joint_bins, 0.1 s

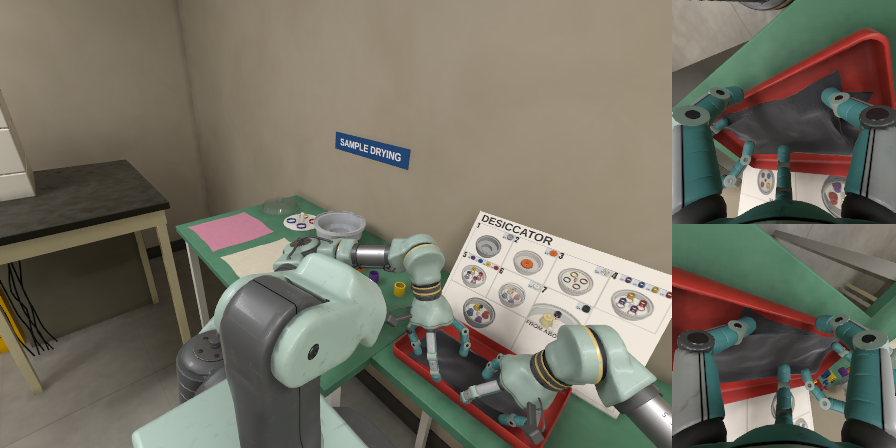R joints 81 30 -69 108 -117 97 136, 468 -16 38, 1 45 -89, -1 89 45, 77, tips 0 -44 146, 41 24 146, -41 24 146. L joints 84 38 -71 107 -116 104 125, 476 100 39, 0 -35 -94, 1 94 -35, 98, tips 0 55 147, 50 -29 147, -50 -29 146. Torso joints 246. Base. Camera -50 -138 616, 60 67 -44, 76 -65 3

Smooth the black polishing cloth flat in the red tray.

128 129 128 128 128 128 127 153 128 128 128 128 128 128 128 128 128 128 129 128 128 128 128 127 184 128 128 128 128 128 128 128 128 128 128 128 128 128
